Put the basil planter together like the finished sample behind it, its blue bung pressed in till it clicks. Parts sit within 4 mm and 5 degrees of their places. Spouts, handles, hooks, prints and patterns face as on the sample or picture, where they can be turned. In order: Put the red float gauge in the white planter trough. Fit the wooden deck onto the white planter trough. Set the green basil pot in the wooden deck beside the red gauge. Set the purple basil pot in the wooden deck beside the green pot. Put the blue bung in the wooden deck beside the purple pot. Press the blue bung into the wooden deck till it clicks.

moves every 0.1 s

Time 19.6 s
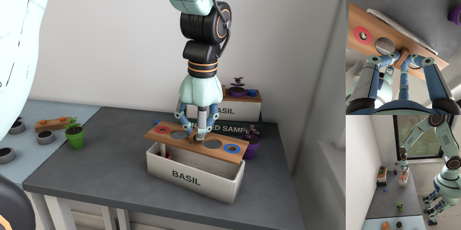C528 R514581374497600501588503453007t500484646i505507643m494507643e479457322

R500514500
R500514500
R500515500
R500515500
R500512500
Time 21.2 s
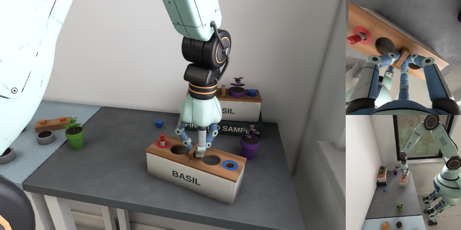C528 R514591374496600501588504453008t500483646i505507643m493507643e483462328

R500500500t500496500i504502500m496502500
Rt500493500i509504501m492503501
R500499500t500492499i512504502m490503502
R499494500t500496500i511503503m491503503
R498487500500499500500t500496500i510503502m491504502
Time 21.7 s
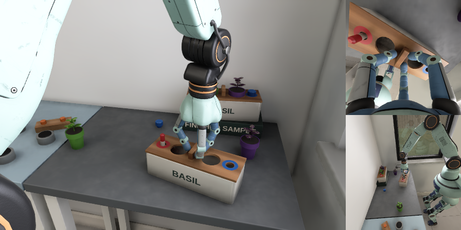C528 R514590374496600501588504453028t500475646i517511645m484511645e483462327

R490479504500495500500t500486501i517508502m483509502
R480475508500491500500t500481500i519510501m480510501
R467480513500486500500m484508500
R455488518500481499500
R450494521501479499500
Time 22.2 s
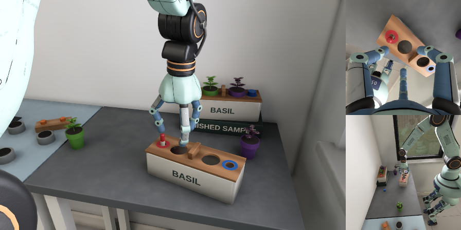C528 R500580380497600501596503472070t500456646i537521647m463521647e474457324

R448497522501478500500
R449498521500478500500
R450499521500479500500
R450499521501479500500
R449499521501479500500
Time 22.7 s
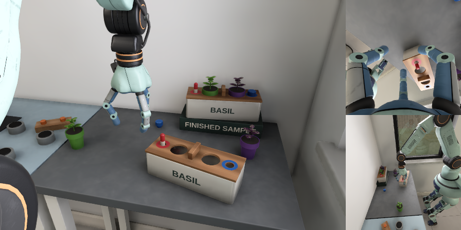C528 R472579392498600501599501514072t500455646i538522647m462522646e464457328

R449499520500479500500
R449499521500478500500
R450500521500478500500
R450501521500479500500
R452502520500480500500
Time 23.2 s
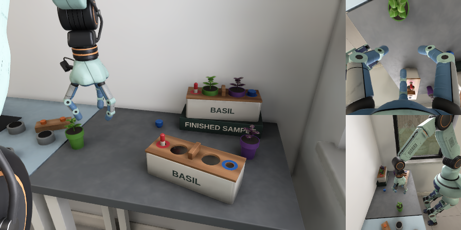C528 R444579403500600500585500552072t500455646i538522647m462522646e453462335

R454504519501480500500
R462507516501484500500
R472508511500488500500
R482509507500492501500
R491509504500496501500
